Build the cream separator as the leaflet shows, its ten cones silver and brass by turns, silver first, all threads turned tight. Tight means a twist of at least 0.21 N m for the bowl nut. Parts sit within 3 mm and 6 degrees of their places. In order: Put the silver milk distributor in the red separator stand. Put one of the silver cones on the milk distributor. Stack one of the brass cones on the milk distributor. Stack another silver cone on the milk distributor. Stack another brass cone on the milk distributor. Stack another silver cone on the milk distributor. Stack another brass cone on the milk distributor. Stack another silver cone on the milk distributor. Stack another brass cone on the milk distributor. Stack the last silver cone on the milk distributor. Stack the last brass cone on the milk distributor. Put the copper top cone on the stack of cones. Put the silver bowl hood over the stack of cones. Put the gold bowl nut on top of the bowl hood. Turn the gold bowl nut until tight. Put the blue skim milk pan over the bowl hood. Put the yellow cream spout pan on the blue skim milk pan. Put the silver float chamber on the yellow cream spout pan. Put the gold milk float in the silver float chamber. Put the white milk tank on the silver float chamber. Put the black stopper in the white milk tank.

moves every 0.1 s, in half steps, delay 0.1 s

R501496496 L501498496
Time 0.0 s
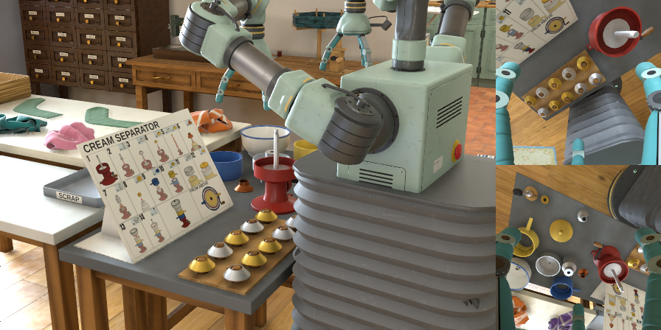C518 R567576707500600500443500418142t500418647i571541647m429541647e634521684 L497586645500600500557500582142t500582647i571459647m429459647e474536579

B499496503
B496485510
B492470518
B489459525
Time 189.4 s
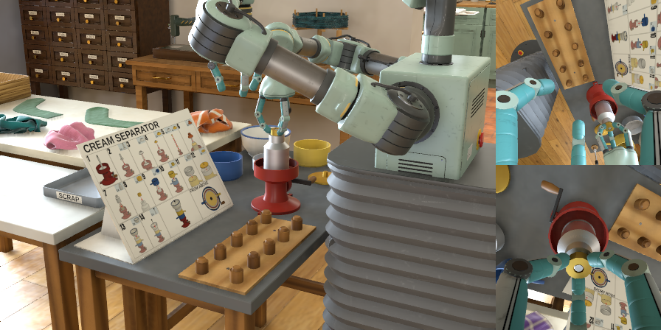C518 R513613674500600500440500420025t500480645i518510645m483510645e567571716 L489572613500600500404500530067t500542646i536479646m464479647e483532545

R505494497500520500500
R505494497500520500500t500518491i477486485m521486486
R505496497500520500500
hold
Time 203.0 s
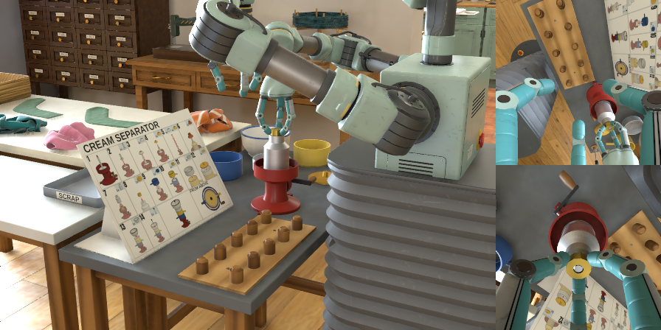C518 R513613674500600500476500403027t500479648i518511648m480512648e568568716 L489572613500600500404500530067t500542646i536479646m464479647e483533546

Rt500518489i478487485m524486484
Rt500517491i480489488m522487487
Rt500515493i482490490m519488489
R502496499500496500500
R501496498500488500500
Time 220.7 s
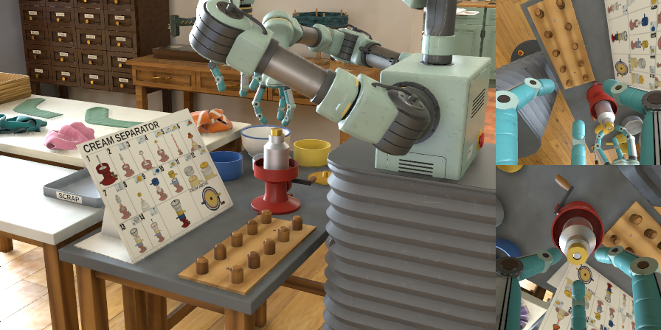C518 R513605673500600500465500406048t500468647i528516647m472516647e567562715 L489572613500600500404500530067t500542646i536479646m464479647e483533546

hold
hold
B500499500
B503492500
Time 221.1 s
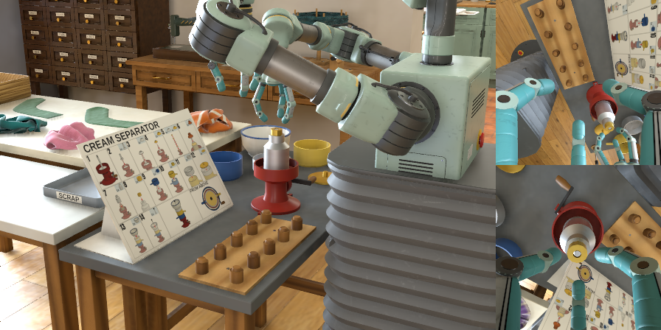C518 R513604673500600500465500406048t500468647i528516647m472516647e567562715 L489572613500600500404500530067t500542646i536479646m464479647e483533546

B509480500
B515466501
B520456501
B523449500
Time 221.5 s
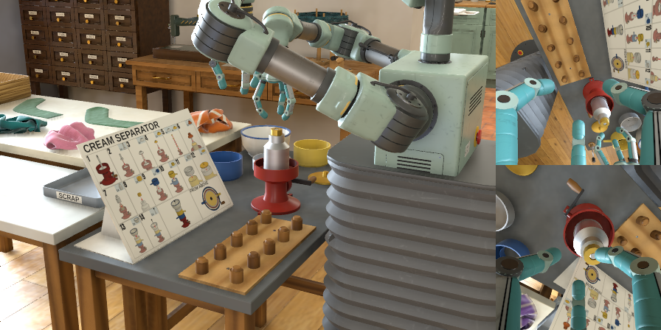C518 R514604687500600500465501406048t500468647i528516647m472516647e568562729 L490572626500600501404500529067t500542646i536479646m464479647e484533560

B524447500
B522451501
B518460501
B513471500
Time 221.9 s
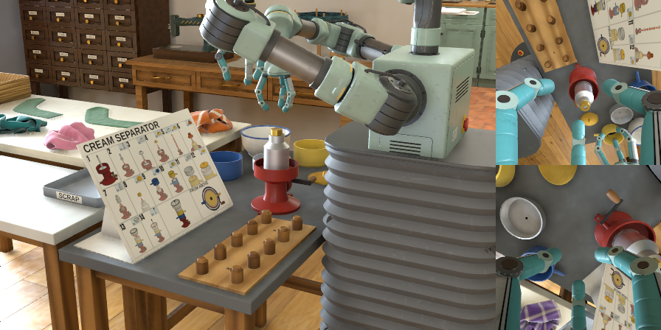C518 R515605711500600499465500406048t500468647i528516647m472516647e569562752 L492572651500600500404500529067t500542646i536479646m464479647e486533582

B507485500
hold
hold
hold
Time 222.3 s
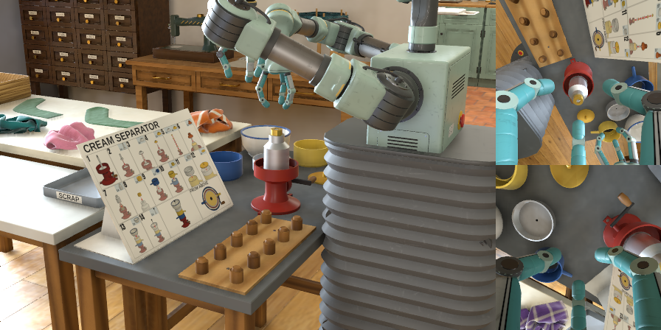C518 R515604714500600500465500406048t500468647i528516647m472516647e568562756 L492572653500600500404500529067t500542646i536479646m464479647e486533585

hold
hold
hold
hold
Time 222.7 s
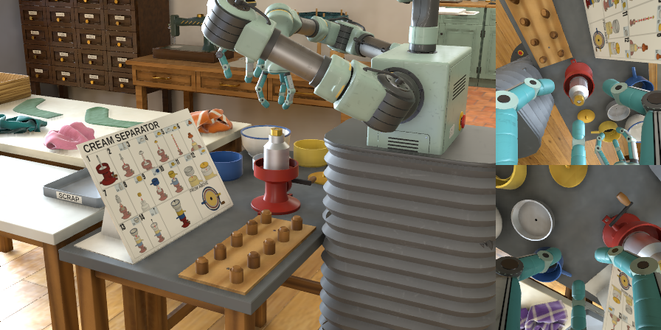C518 R515604714500600500465500406048t500468647i528516647m472516647e569562756 L492572654500600500404500529067t500542646i536479646m464479647e486533586

hold
hold
R501502498 L501504498
R502518501e498520499 L502518501e499522504
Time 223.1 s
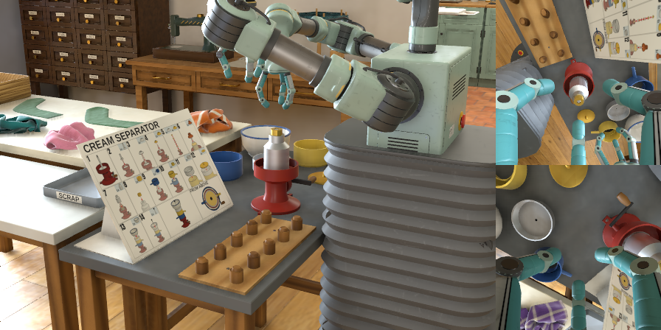C518 R515604714500600500465500406048t500468647i528516647m472516647e569562756 L492572654500600500404500529067t500542646i536479646m464479647e486533586

R502536501e498540499 L502536501e499540504
R502552499e498554499 L502550499e499554502
R501552498e496556499 L502552499e499556502
R501544498e497548497 L503544497e501550502
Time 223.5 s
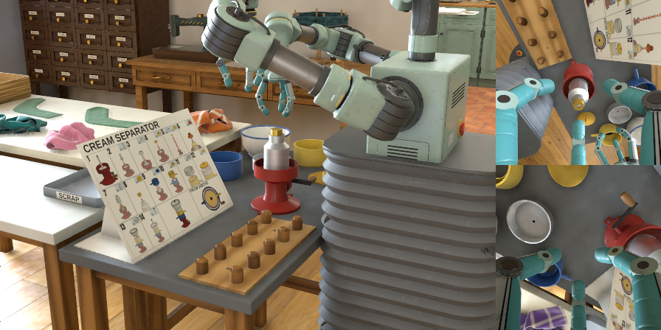C518 R515612714500600500465500406048t500468647i528516647m472516647e569570756 L492580654500600500404500529067t500542646i536479646m464479647e485540586

R502526499e497532497 L503528497
hold
hold
hold
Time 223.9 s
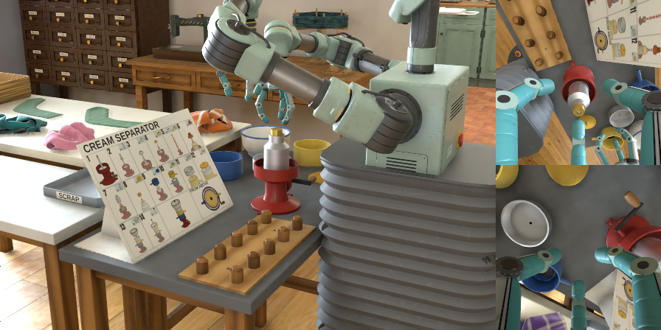C518 R515616714500600500465500406048t500468647i528516647m472516647e569573756 L492584654500600500404500529067t500542646i536479646m464479647e486544586

hold
hold
R490506506t500494500i505503500m495503500 L500494485
R476512512t500486500i512507500m488507500 L500488469
R457522522t500479500i519511500m481511500 L499482444
